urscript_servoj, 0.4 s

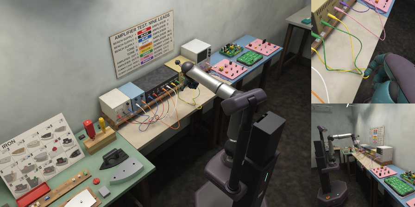R joints -5 4 -3 80 -23 84 97, 501 -48 1000, 25 25 -94, 1 -97 -25, 41, tips 15 9 117, 15 85 118, 6 44 75, -10 40 66, -21 39 60. Torso joints 416. Base. Camera -492 981 2113, 60 -47 -65, -65 -75 -6
servoj([-0.0788, 0.0716, -0.0571, 1.3893, -0.3951, 1.4714, 1.6933])
rq_move(146)
set_thumb([0.015, 0.009, 0.117])
set_index([0.015, 0.085, 0.118])
set_middle([0.006, 0.044, 0.075])
set_ring([-0.010, 0.040, 0.066])
set_little([-0.021, 0.039, 0.060])
set_torso([0.416])
set_base([0.000, 0.000, 0.0000])

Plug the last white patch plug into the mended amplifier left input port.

servoj([-0.1312, -0.0563, -0.0185, 1.4950, -0.5377, 1.5151, 1.7651])
set_thumb([0.014, 0.009, 0.117])
set_little([-0.022, 0.039, 0.059])
set_base([0.000, 0.000, -0.0002])
